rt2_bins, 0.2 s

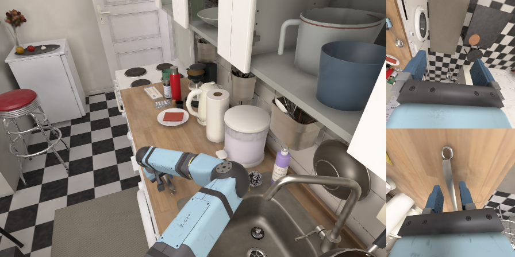R 632 -523 46, 12 -36 -92, -10 92 -38, 36. L 512 -15 574, 0 0 -100, 0 100 0, 94. Camera -119 -410 846, 77 -25 -59, -34 -94 -4

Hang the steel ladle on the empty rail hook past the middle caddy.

0 131 124 117 128 128 128 157 128 128 128 128 128 128 0
